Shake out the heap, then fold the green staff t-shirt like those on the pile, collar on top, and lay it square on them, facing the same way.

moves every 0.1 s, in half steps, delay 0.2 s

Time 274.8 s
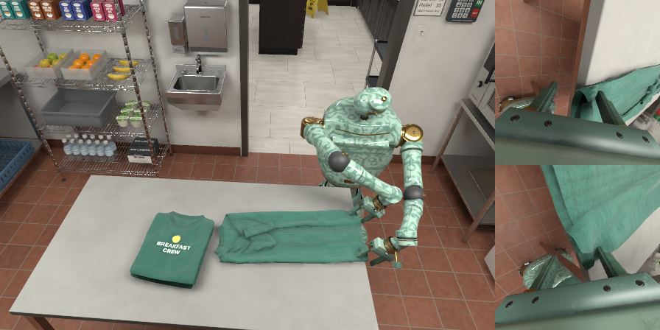C542 R631832522443582508419442511072e601753535 L627831462442581508419442511072e691794523

R514500501e504510501 L516502499
R515502499e500516500 L516502499
R513502499e502514500 L514502501
R508500500e502510500 L510502502
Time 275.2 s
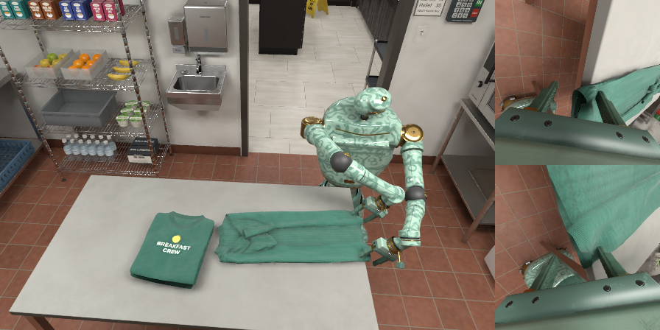C542 R634832522443582508419442512072e603755536 L630831462442581507419442512073e693795523

R504500501 L506502501
R502502500
hold
hold
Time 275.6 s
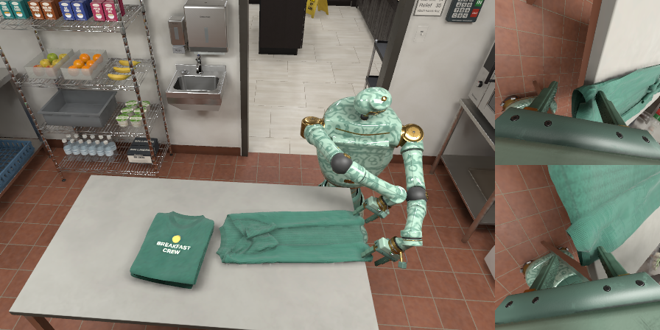C542 R635832522443582508419442512072e604756536 L631831462442581508419442511072e694795523

hold
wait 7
R498498502500500498491 L498498502500500498492
R494496501500500498483 L496496501500500498483
R491498502 L494496501
